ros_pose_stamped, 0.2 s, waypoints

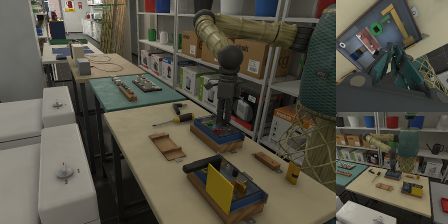R 677 -29 79, -1 2 -100, -74 -67 -1, 8. Camera 1215 625 452, -38 -83 -40, -91 41 2
pose: {position: {x: 0.6773, y: -0.0295, z: 0.0790}, orientation: {x: -0.914, y: 0.405, z: 0.007, w: 0.006}}
gripper: {position: 0.0080}

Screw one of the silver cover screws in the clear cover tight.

pose: {position: {x: 0.6747, y: -0.0305, z: 0.0808}, orientation: {x: -0.950, y: 0.311, z: 0.007, w: 0.006}}
gripper: {position: 0.0125}
